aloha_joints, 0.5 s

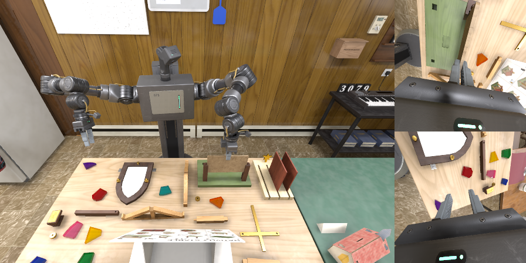R joints 143 68 -112 131 -83 14 -115, 438 -399 251, 40 8 -91, 92 -5 40, 39. L joints 129 25 -133 85 -69 36 48, 583 295 211, 0 0 -100, 99 -11 0, 5. Torso joints 619. Base. Camera 1206 47 882, -78 11 -62, 13 99 1
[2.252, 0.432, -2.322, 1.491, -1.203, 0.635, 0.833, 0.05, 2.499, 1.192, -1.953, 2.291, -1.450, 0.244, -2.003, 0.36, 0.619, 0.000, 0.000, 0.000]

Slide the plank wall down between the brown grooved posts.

[2.151, 0.469, -2.300, 1.548, -1.144, 0.516, 0.882, 0.00, 2.500, 1.192, -1.953, 2.292, -1.450, 0.244, -2.003, 0.36, 0.620, 0.000, 0.000, 0.000]
